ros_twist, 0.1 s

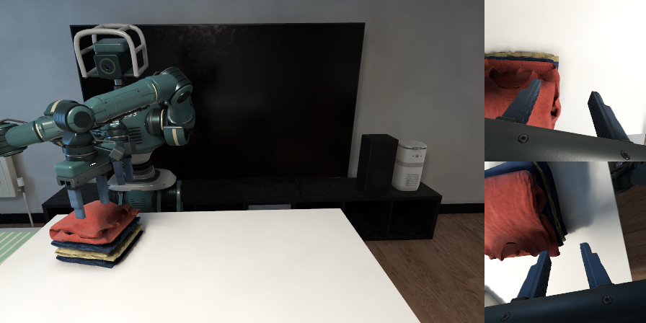R 331 92 1017, 19 10 -98, -97 17 -17, 40. L 561 100 1047, 0 1 -100, 94 -34 -1, 64. Base. Camera 1194 440 1373, -94 2 -33, 2 100 -1

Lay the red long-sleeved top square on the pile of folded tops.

right_twist: {linear: {x: 0.000, y: 0.000, z: 0.000}, angular: {x: 0.00, y: 0.00, z: 0.00}}
right_gripper: {position: 0.040}
left_twist: {linear: {x: -0.060, y: 0.138, z: 0.005}, angular: {x: -0.06, y: -0.02, z: -0.56}}
left_gripper: {position: 0.064}
cmd_vel: {linear: {x: 0.000, y: 0.000}, angular: {z: 0.00}}
